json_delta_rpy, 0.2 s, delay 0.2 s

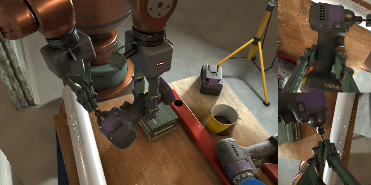R 531 308 186, 0 20 -98, 91 -41 -8, 4. L 504 445 216, 10 4 -99, -61 -78 -9, 42. Camera 896 587 731, -62 -25 -75, -39 92 2

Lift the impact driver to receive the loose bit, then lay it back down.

{"right": {"position": {"x": 1.6, "y": 1.6, "z": 0.6}, "rotation": {"roll": 0.2, "pitch": -0.1, "yaw": 0.4}, "grip": 0.20}, "left": {"grip": 0.24}}
